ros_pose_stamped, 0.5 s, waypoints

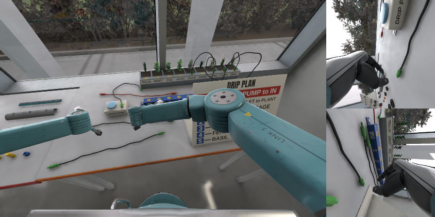R 521 -35 66, 6 -71 -71, 100 1 7, 10, tips 15 29 125, 16 64 126, 6 43 74. L 472 434 67, -4 70 -71, -98 -15 -9, 11, tips 15 -29 124, 15 -65 126, 6 -44 74. Base. Head 0 50. Camera 148 0 553, 64 0 -77, 0 -100 0
right_pose: {position: {x: 0.5213, y: -0.0347, z: 0.0656}, orientation: {x: 0.659, y: 0.648, z: -0.245, w: 0.295}}
right_gripper: {position: 0.0097}
right_thumb: {thumb_x: 0.0151, thumb_y: 0.0291, thumb_z: 0.1247}
right_index: {index_x: 0.0156, index_y: 0.0640, index_z: 0.1257}
right_middle: {middle_x: 0.0059, middle_y: 0.0434, middle_z: 0.0744}
left_pose: {position: {x: 0.4718, y: 0.4343, z: 0.0672}, orientation: {x: -0.712, y: 0.591, z: 0.257, w: 0.278}}
left_gripper: {position: 0.0106}
left_thumb: {thumb_x: 0.0150, thumb_y: -0.0287, thumb_z: 0.1244}
left_index: {index_x: 0.0154, index_y: -0.0649, index_z: 0.1256}
left_middle: {middle_x: 0.0061, middle_y: -0.0436, middle_z: 0.0745}
base: {forward: 0.0000, left: 0.0000, turn_left: 0.000}
head: {pan: 0.000, tilt: 0.871}

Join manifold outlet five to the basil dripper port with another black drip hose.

right_pose: {position: {x: 0.5164, y: -0.0331, z: 0.0277}, orientation: {x: 0.654, y: 0.652, z: -0.240, w: 0.297}}
right_gripper: {position: 0.0098}
right_thumb: {thumb_x: 0.0152, thumb_y: 0.0290, thumb_z: 0.1247}
right_index: {index_x: 0.0154, index_y: 0.0645, index_z: 0.1257}
right_middle: {middle_x: 0.0058, middle_y: 0.0434, middle_z: 0.0738}
left_pose: {position: {x: 0.4730, y: 0.4324, z: 0.0272}, orientation: {x: -0.725, y: 0.573, z: 0.272, w: 0.269}}
left_gripper: {position: 0.0114}
left_thumb: {thumb_x: 0.0150, thumb_y: -0.0285, thumb_z: 0.1244}
left_index: {index_x: 0.0152, index_y: -0.0653, index_z: 0.1256}
left_middle: {middle_x: 0.0058, middle_y: -0.0436, middle_z: 0.0746}
base: {forward: 0.0001, left: -0.0001, turn_left: 0.000}
